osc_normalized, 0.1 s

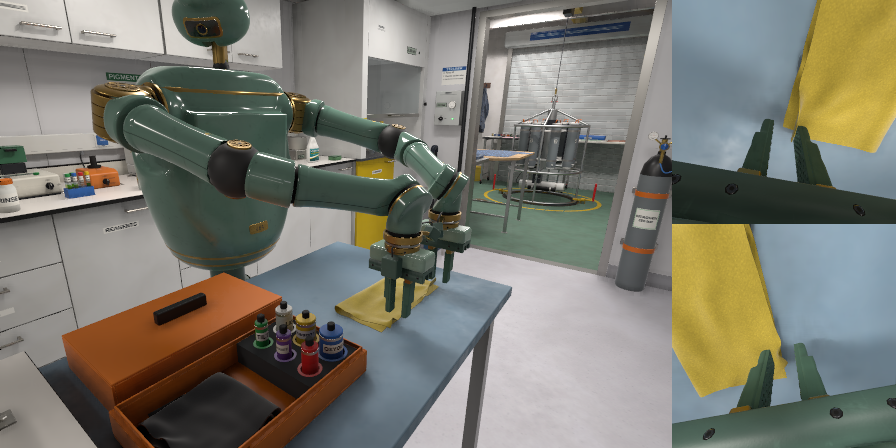R 561 -21 35, -1 -1 -100, 100 -2 -1, 23. L 562 173 31, 0 -1 -100, -100 1 0, 23. Base. Camera 853 -594 391, -58 76 -29, 79 61 0

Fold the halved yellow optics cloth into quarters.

[-0.049, -0.064, 0.085, 0.032, 0.002, 0.000, 0.35, -0.020, 0.001, 0.047, 0.005, -0.002, 0.128, 0.37, 0.000, 0.000, 0.000]
